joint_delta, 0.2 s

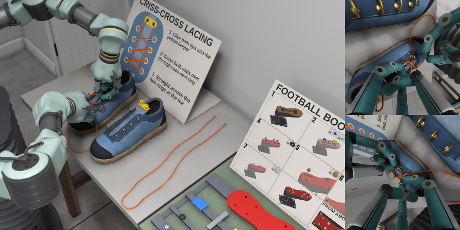R joints 108 44 -110 132 -135 41 64, 470 -33 111, 42 65 -63, -64 -28 -72, 18, tips 0 24 115, 12 6 146, -12 6 146. L joints 108 4 -108 63 -93 114 -125, 519 7 102, -26 3 -97, -76 -63 18, 11, tips 0 -28 100, 5 -4 145, -5 -4 145. Torso joints 205. Base. Camera 423 -1026 1000, 22 68 -70, 95 -31 0

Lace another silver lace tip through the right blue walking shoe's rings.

R517503487505507492506499t500500500i500500500m500500500 L537486486581445462590510t500499500i481503488m519502488 T498 B500500500
